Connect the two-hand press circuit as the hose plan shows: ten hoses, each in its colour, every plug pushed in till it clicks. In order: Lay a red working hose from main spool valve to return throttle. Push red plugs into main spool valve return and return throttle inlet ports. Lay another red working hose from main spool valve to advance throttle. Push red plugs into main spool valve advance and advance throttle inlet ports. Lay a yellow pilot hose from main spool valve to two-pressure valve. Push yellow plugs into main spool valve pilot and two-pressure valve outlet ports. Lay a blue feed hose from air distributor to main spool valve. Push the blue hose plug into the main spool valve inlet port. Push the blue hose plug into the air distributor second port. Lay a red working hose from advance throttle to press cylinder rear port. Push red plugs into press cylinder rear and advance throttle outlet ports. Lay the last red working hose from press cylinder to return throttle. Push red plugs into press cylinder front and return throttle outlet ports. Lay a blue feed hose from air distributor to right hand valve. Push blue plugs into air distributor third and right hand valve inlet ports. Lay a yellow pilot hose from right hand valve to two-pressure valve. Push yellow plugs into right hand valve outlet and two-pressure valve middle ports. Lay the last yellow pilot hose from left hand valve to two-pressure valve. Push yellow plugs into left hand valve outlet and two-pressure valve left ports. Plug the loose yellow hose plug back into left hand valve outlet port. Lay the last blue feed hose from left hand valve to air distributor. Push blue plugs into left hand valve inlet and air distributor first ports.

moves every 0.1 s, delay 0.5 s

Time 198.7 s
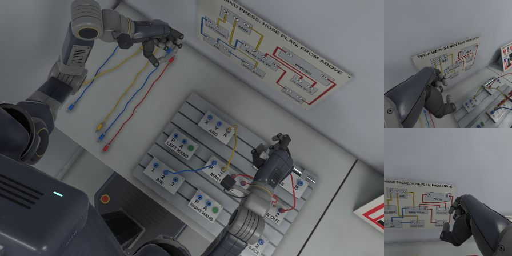C578 R544715293496570571573453550014t517527606i517567608m506543574r490540566l479539560e503748195 L477703343540584463429503430013t517473606i517433608m506457574r490460566l478461560e396729333

B488504566
B490503560
B491503554
B492503546
B494502537
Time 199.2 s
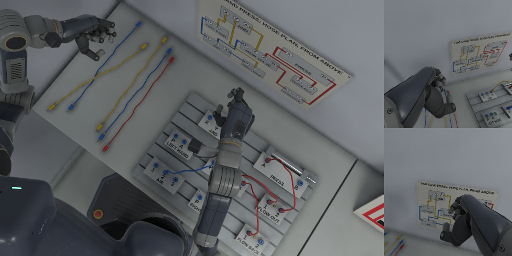C578 R515715319475570567555453569014t517527606i517567608m506543574r490540566l479539560e505748214 L436703347549584477452503412013t517473606i517433608m506457574r490460566l478461560e362729314

B495501529
B497501520
B499501509
hold
hold
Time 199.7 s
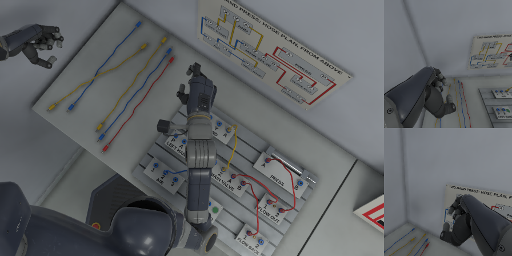C578 R490715331462570561540453579014t517527606i517567608m506543574r490540566l479539560e503748226 L407703342553584488472504404013t517473606i517433608m506457574r490460566l478461560e343729296

hold
hold
hold
hold
hold
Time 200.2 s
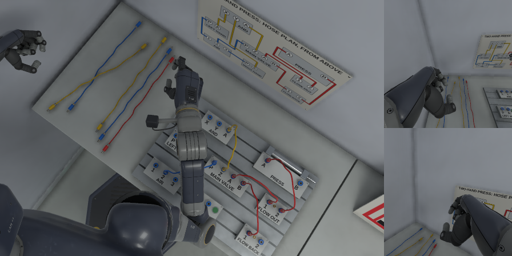C578 R485715334459570559536453581014t517527606i517567608m506543574r490540566l479539560e503748228 L401703340553584490476503403013t517473606i517433608m506457574r490460566l478461560e340729292

R499501499 L500501499
R493505499500499498500 L504507498
R486510499501497496500 L507515496499499501500
R478515500501496494500 L511523495498496503500
R473519500500496493500e475507494 L513529495496494505500
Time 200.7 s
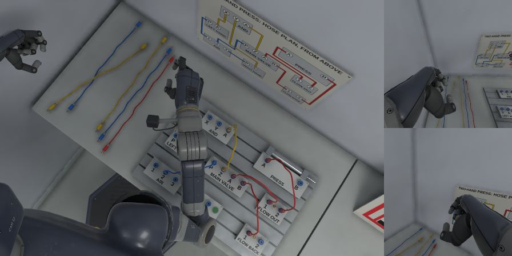C578 R485714334459570559536453581014t517527606i517567608m506543574r490540566l479539560e502748228 L401703340553584490476504403013t517473606i517433608m506457574r490460566l478461560e340729292

R470522500501496493500e489501488 L516533494495493505500
R468523501501497493500e504497486 L517535494496493505500
R466526500500496493500 L519537494496493506500
R463527500501495494500 L520540493495492506500
R462529501501496494500 L519542493495492506500
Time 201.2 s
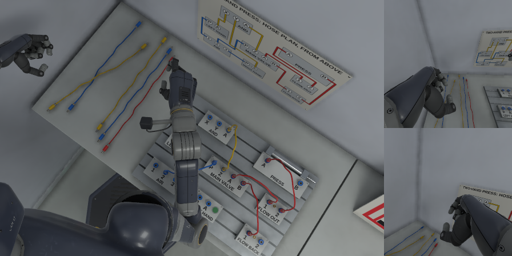C578 R477720334461572557529450582014t517527606i517567608m506543574r490540566l479539560e493751226 L405712339551586490480500402013t517473606i517433608m506457574r490460566l478461560e344734288

R462528501501496493500 L519541494495492506500
R464525500501495493500 L518538494495492507500e510506493
R468522500500495493500 L516534494495492507500e508503497
R473519500500496493500 L514529495496493505500e508503499
R478516500501497495500 L511524496497494504500e508503500
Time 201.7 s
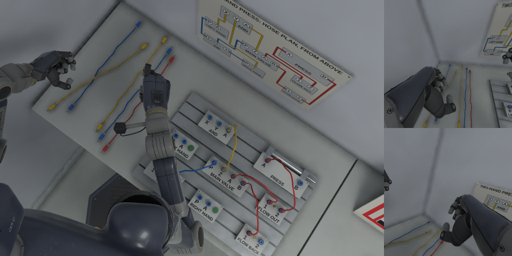C578 R459735335467576556516446583014t517527606i517567608m506543574r490540566l479539560e495749221 L415733336543589488495489401013t517473606i517433608m506457574r490460566l478461560e351743280

R486510499501498497500 L507514497498496503500e506501500
R494504499 L503505498
hold
hold
hold
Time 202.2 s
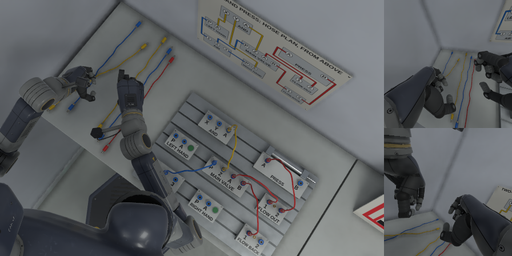C578 R442748336473579554502444583014t517527606i517567608m506543574r490540566l479539560e492751223 L423753334535593485511480403013t517473606i517433608m506457574r490460566l478461560e356745278

B502503493
B505509477
B509515461
B511518454
B510517458
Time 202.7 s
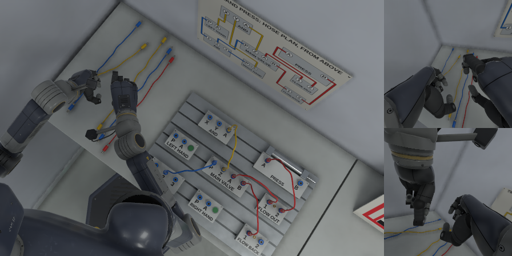C578 R439750336473580554500444583014t517527606i517567608m506543574r490540566l479539560e492751224 L424755333533593485513479403013t517473606i517433608m506457574r490460566l478461560e357745278

B506512472
hold
hold
hold
R501499498
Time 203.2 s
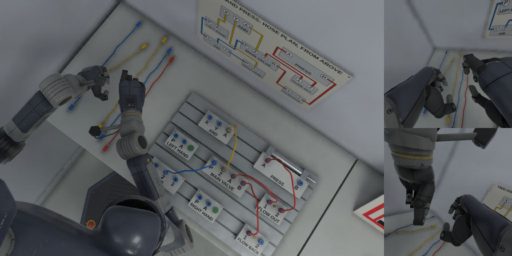C578 R447750338481580557511444582014t517527606i517567608m506543574r490540566l479539560e485751219 L432755337531593480500479402013t517473606i517433608m506457574r490460566l478461560e358745291

hold
hold
hold
hold
hold
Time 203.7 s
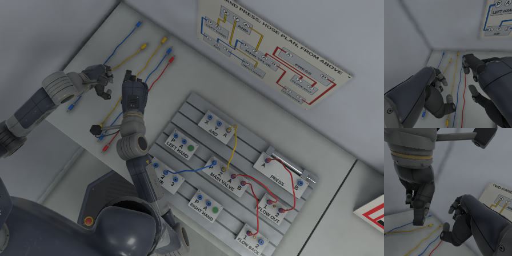C578 R449749337482579558513443581014t517527606i517567608m506543574r490540566l479539560e484751218 L434755337530593480498480402013t517473606i517433608m506457574r490460566l478461560e358745292

hold
R504495504500497495500 L497493495498496504500
R509490510499494490500 L493487491496491507500
R513487514499493487500 L492484488494489509500
R515487515500492486500 L493482486493489510500e508476535
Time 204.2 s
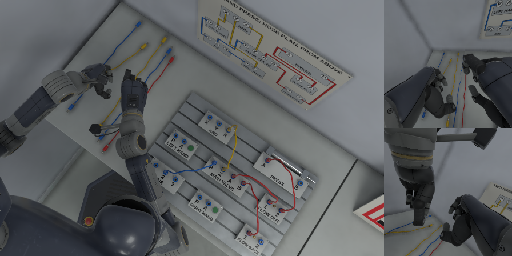C578 R448749338482580558513444582014t517527606i517567608m506543574r490540566l479539560e484751219 L433755337531593480499479402013t517473606i517433608m506457574r490460566l478461560e358745293

R513489513500492488500 L494483486494491508500e487452555
R511492511500494490500 L490489487495492508500e476443555
R510494511500496491500 L487493488495492508500e483448540
R511495512500495491500 L489493486495492507500e491454529
R515500517499493489500 L489499479494491508500e497456524
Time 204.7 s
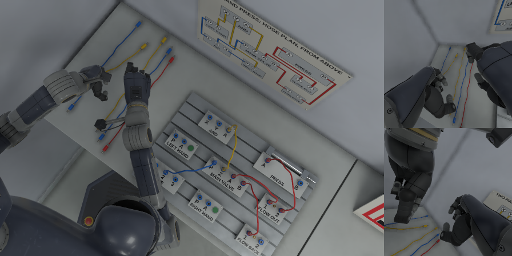C578 R454745344491583556494444583014t517527606i517567608m506543574r490540566l479539560e474754226 L430749332522595476516472405013t517473606i517433608m506457574r490460566l478461560e362739303

R520506523499492486500 L488507473493488510500e502460520
R518513525500491484500 L490517475492487512500e509473513
R515519523500491484500 L494525479492487512500e515488506
R512525519500491484500 L497529482492487512500e518495503
R509529516500491484500 L498531483492487512500e518494503
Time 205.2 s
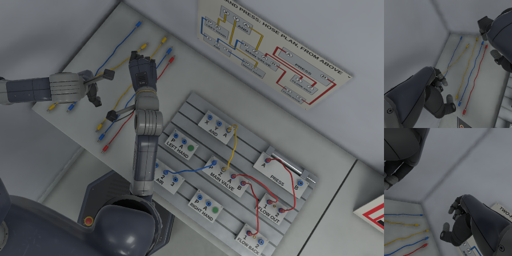C578 R461743352500584554475448581014t517527606i517567608m506543574r490540566l479539560e456753239 L425745324513595471535468412013t517473606i517433608m506457574r490460566l478461560e355712324

R507531515500491484500 L498532484493487511500e518493503
R506531515499491484500 L498532486493487511500e519495502
R505532514499491484500 L498532487493487511500e521498500
R506532514500491485500 L498532487493487511500e522498499
R506532514500491485500 L498532486493487511500e524499498
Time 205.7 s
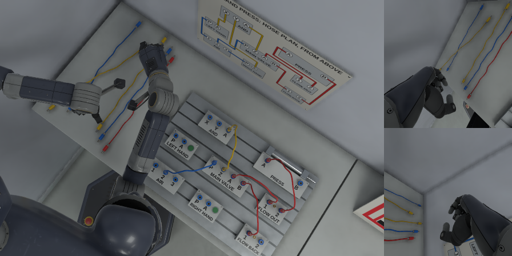C578 R470755364515583554447461575014t517527606i517567608m506543574r490540566l479539560e451750253 L421759313501591459563468429013t517473606i517433608m506457574r490460566l478461560e363704328

R506531514500491484500 L499531486493487511500e525502496
R506531514499491484500 L499529487493487511500e523508493
R505531514499491486500 L498528488493487511500e519516490
R505529514500494490500 L498526489493487511500e515521488
R506528513500497494500 L498523490493487511500e514523486
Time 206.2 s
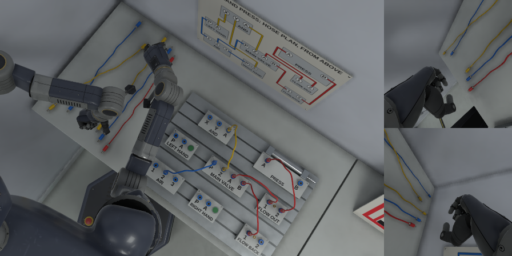C578 R474773373530577557426481564014t517527606i517567608m506543574r490540566l479539560e453749259 L420777305494584447585476452013t517473606i517433608m506457574r490460566l478461560e374702328

R505526512 L498520491494487511500e513521485
R505524511 L498518492494489509500e513518486
R504520508 L498515493496493505500
R503514506 L499513494499497502500
R501506503 L499507495
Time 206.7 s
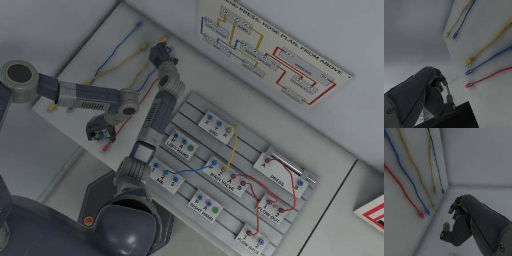C578 R478790382538570560416500554014t517527606i517567608m506543574r490540566l479539560e455746267 L419792298491574434597492478013t517473606i517433608m506457574r490460566l478461560e385711323

hold
L499500499
hold
hold
hold
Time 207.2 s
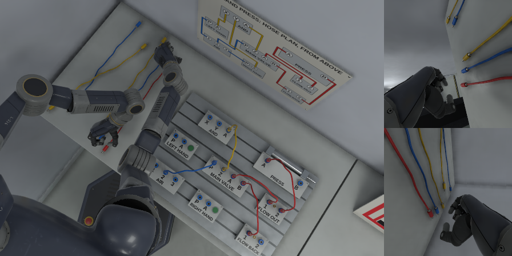C578 R480800387538570561416500554014t517527606i517567608m506543574r490540566l479539560e458743274 L419799295493569428600500490013t517473606i517433608m506457574r490460566l478461560e389718317

R498509498500501500500 L498509499
R495518498500503499500 L496518500500499500500
R495523498500503499500 L496523500
R495524498501503500500 L496525500500499500500
R497521497 L497522499
R498516497500501500500 L499516499
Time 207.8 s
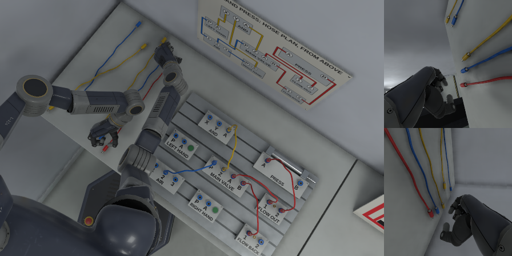C578 R480800387539570561416500554014t517527606i517567608m506543574r490540566l479539560e458743274 L418800295493569428599500490013t517473606i517433608m506457574r490460566l478461560e389719317

R500508498 L499508499
hold
Ri500499500
R499501499
Rt501504500i501496500 Lt501496501i501504501
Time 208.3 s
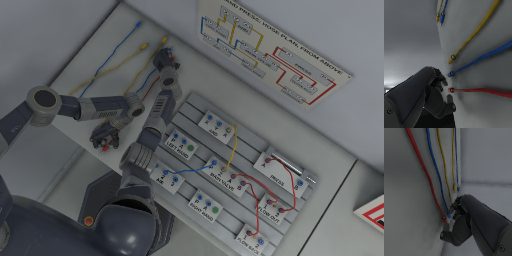C578 R478813386542569559418500558014t517527606i517567608m506543574r490540566l479539560e460742276 L417812295494569428600500491013t517473606i517433608m506457574r490460566l478461560e394725309

Rt501505500i501495500
Lt501496500i501505500
Ri500495500 Lt501497500i501505500
Ri500495500 Li500505500
Rt500501500i501495500 Lt500498500i500505500
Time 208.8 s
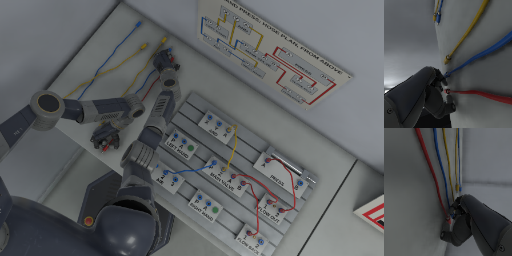C578 R478814386542569559419500558013t517527606i517567608m506543574r490540566l479539560e461741276 L417813295494569428600500491012t517473606i517434608m506457574r490460566l478461560e395725309

Rt500502500i501495500 Lt500498500i500505500
Rt500503500i501495500 Lt501500500i501505500
Rt500503500i501495500 Li500502499
Rt500503500i501494499 Lt501497498i501504498m500500498r500500498l501500498
Rt500500499i500497498 Lt501493497i501507496m500500497r500500497
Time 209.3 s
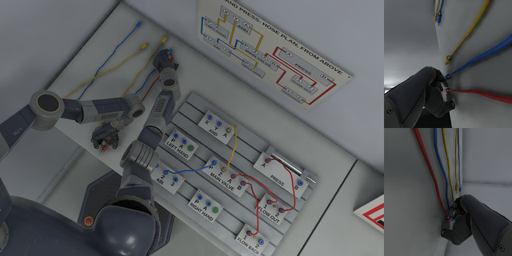C578 R478813386542569559419500558006t517532606i518562608m506543574r490540566l479539560e461741277 L416813295493569428600500491005t517468606i518438608m506457574r490460566l478461560e394725309

Rt501504498i501494497m500500498r500500498l500501498 Lt501492496i501508496m500500497l501500497
Rt501508496i502491495m500500497r500500497l501500497 Lt501492497i502509496m500500497r500500497
Rt501509496i502490495m500500497l501501497 Lm500500497r500500497l501500497
Rm500500497r500500497l501501497 Lm500500497r500500497
Rm500500497r500500497 L501501500m500500497r500500497l500500498
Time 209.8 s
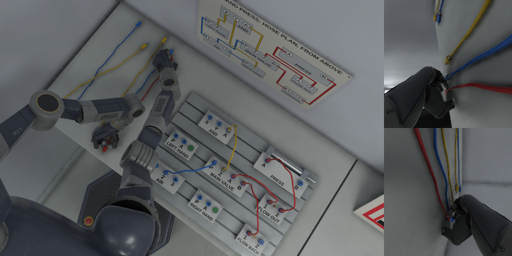C578 R478813386542569559419500558002t517534606i518559608m506543574r490540566l479539560e460741277 L416813295494569428600500491002t517466605i518441607m506457572r490460565l479461558e394725309

Rm500500497l500500498 Lm500500497r500500497l500500498
Rm500500497r500500497l500500498 L502501501
R500502497 L502501501t500493497i501510496m500500497r500499498l500499498
Rm500500497r500501497l500501498
hold
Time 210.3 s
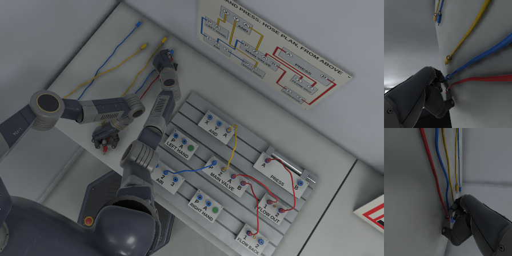C578 R478813386542569559419500558001t518535606i518559608m506543570r490540562l479540556e461741277 L417813295493569428600501491001t518465605i519441607m506456568r490460560l479461555e395725309

Li502510495m500499499r499499499l500499499
Rm500501498r499501498l500501498
hold
Lm500499499r500499499l500499499
R500500497m500501499r500502499 L501500500
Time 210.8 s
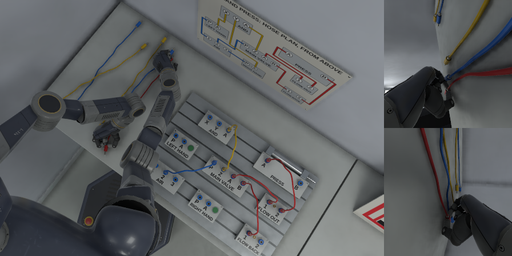C578 R478813386542569559419500558001t518535606i518559608m506543565r490541558l479541553e460742276 L417813296493569428600501491001t518465605i518441608m506456564r491460558l479460552e395725309

R499493495 L502493501
R497483493 L503484502r500498499e495489511
R496477490500501501500t501507497i502491496 L502474501t500494497i501509495e490484517
R496475487500502504500t500504498i501494497 L501468499t500497499i501506497
R498477486501505509500t500505498i501493497e490506484 L501469497502501499500t500498499i501505497
R499480487501508513500t500506497i501492496 L501473495504502498500t500497499i501506497
